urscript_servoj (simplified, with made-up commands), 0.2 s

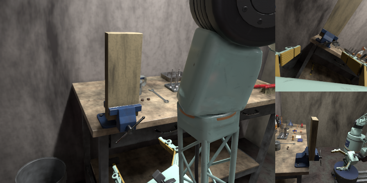R joints -67 65 124 67 -88 166, 590 534 29, 99 0 -10, 3 -93 37, 176. Torso joints 174. Camera 46 811 511, 84 -40 -37, -41 -91 5
servoj([-1.1754, 1.1354, 2.1604, 1.1696, -1.5274, 2.8997])
rq_move(0)
set_torso([0.174])

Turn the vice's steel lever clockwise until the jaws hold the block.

halt
